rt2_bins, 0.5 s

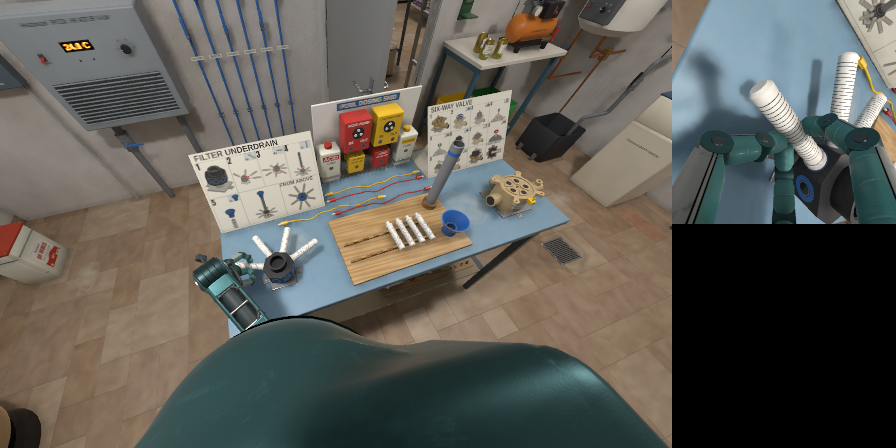R 514 84 909, 38 -46 -80, -17 -89 42, 11, tips 0 -6 144, 24 14 153, -7 4 147. Base. Head -26 55. Camera 95 -30 1640, 52 -25 -82, -44 -90 0

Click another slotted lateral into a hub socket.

0 130 133 128 128 128 128 224 128 128 128 128 128 128 128 128 128 128 128 128 128 128
